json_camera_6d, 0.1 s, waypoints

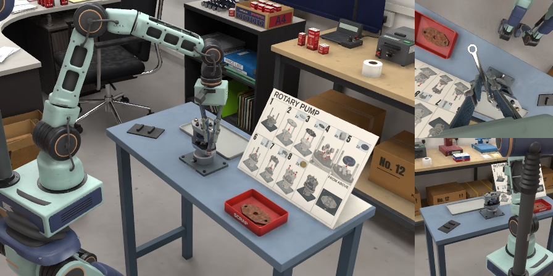R 11 -8 1668, 0 87 49, -99 -8 14, 14. Base. Camera 981, 2 -87 -49
{"arm": {"position": [0.011, -0.008, 1.668], "rotation": [-0.163, 0.484, -0.860, -0.987, -0.083, 0.140], "gripper": 0.014}, "base": [0.000, 0.000, 0.000]}

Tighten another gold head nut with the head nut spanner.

{"arm": {"position": [-0.009, -0.010, 1.671], "rotation": [-0.361, 0.451, -0.816, -0.933, -0.190, 0.307], "gripper": 0.000}, "base": [0.000, 0.001, 0.000]}
